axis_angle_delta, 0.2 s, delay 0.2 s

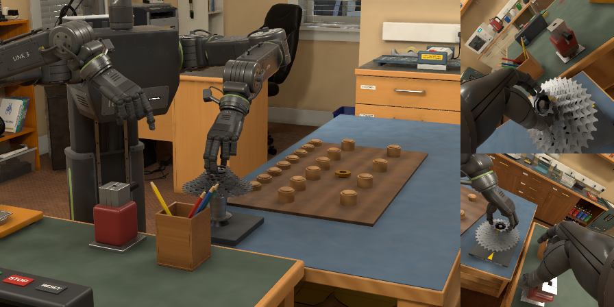R 575 -210 246, -11 27 -96, 92 39 0, 48, tips 12 -2 105, 12 80 105, 5 37 62, -8 34 55, -18 32 50. L 622 -49 142, -1 -3 -100, -60 80 -2, 48, tips 12 -8 105, 20 -69 105, 5 -68 105, -9 -34 52, -18 -34 47. Base. Camera 1859 -799 557, -82 52 -26, 53 84 -1

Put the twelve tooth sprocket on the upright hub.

right position: 0.0 0.0 0.0; thumb: 0.0 0.0 0.0; index: 0.0 -0.1 0.0; middle: 0.0 0.0 0.0; ring: 0.0 0.0 0.0; little: 0.0 0.0 -0.1
left position: -0.1 0.0 -0.3; rotation: 0.20 0.04 -0.98 0.2; gripper: 3.3; thumb: 0.0 -0.3 0.0; index: 0.0 0.0 0.0; middle: 0.0 0.2 0.0; ring: 0.0 0.0 0.0; little: 0.0 0.0 0.0
base: 0.0 0.0 0.0
